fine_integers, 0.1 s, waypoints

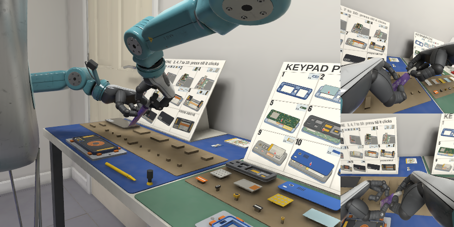R 431 13 129, -9 67 -74, 92 -23 -33, 1, tips 19 34 106, 18 57 108, 6 44 63. L 431 34 101, 1 -84 -54, -100 -1 0, 9, tips 18 -28 110, 19 -59 105, 6 -45 63. Base. Camera 33 -585 252, 62 77 -19, 78 -62 4
43138,1275,12917,-20133,-13901,-4236,98,1915,3442,10610,1842,5654,10809,642,4426,6337,43058,3409,10108,16263,-16093,8897,872,1837,-2805,10964,1926,-5879,10499,630,-4474,6321,0,0,0

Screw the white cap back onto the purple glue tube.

43366,1314,13031,-17111,-18221,-6040,44,1821,4211,10244,1971,4841,10333,643,4474,6308,42958,3351,10077,16236,-16223,8837,0,1913,-4413,10049,2153,-4482,9728,629,-4377,6380,5,38,2
